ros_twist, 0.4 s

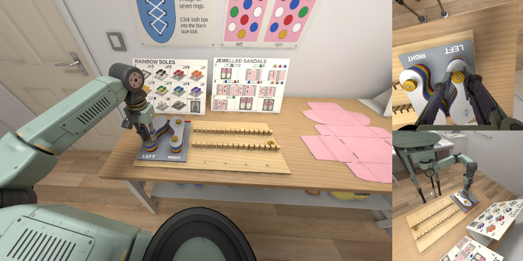R 597 219 94, 0 0 -100, 21 98 0, 25. Base. Head 3 45. Camera 238 4 496, 71 4 -71, 5 -100 0

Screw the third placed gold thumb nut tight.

twist: {linear: {x: -0.001, y: 0.000, z: -0.003}, angular: {x: 0.00, y: 0.00, z: 0.14}}
gripper: {position: 0.040}
cmd_vel: {linear: {x: 0.000, y: 0.000}, angular: {z: 0.000}}
head: {pan: 0.00, tilt: 0.00}
